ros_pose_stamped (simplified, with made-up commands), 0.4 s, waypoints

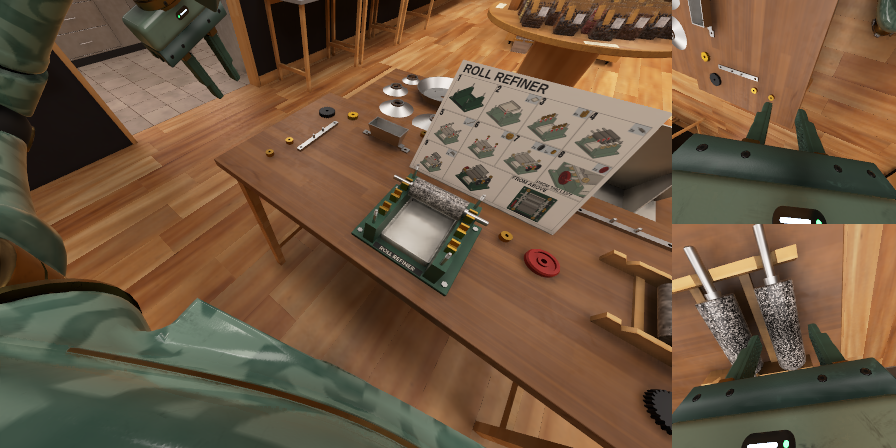R 497 -628 886, -1 1 -100, -27 -96 0, 66. L 462 378 1145, 36 0 -93, -90 26 -34, 34. Base. Camera 150 29 1318, 53 23 -82, 40 -92 0
right_pose: {position: {x: 0.4968, y: -0.6280, z: 0.8857}, orientation: {x: -0.991, y: 0.135, z: 0.003, w: 0.002}}
right_gripper: {position: 0.0656}
left_pose: {position: {x: 0.4622, y: 0.3778, z: 1.1446}, orientation: {x: -0.597, y: 0.782, z: -0.110, w: 0.143}}
left_gripper: {position: 0.0336}
base: {forward: 0.0000, left: 0.0000, turn_left: 0.000}

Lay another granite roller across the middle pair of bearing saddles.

right_pose: {position: {x: 0.4963, y: -0.6274, z: 0.8525}, orientation: {x: -0.991, y: 0.135, z: 0.002, w: 0.002}}
left_pose: {position: {x: 0.4623, y: 0.3781, z: 1.1445}, orientation: {x: -0.597, y: 0.782, z: -0.110, w: 0.143}}
base: {forward: 0.0001, left: 0.0000, turn_left: 0.000}
